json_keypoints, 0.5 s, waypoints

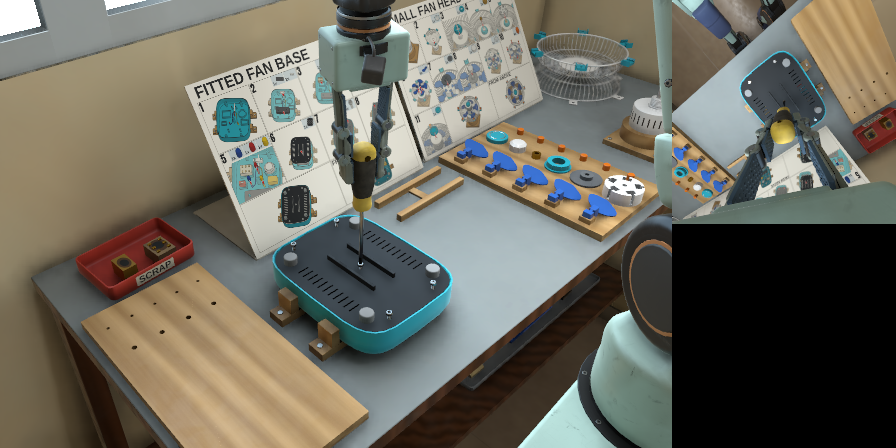R 479 -90 1021, 0 0 -100, 41 91 0, 31. Base. Camera -25 461 1469, 57 -57 -59, -71 -70 -1
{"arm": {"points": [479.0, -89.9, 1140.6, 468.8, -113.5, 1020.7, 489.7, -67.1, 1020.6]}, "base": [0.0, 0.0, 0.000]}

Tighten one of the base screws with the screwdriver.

{"arm": {"points": [476.7, -90.8, 1138.5, 456.0, -95.0, 1018.5, 497.4, -87.3, 1018.5]}, "base": [0.0, 0.1, 0.000]}
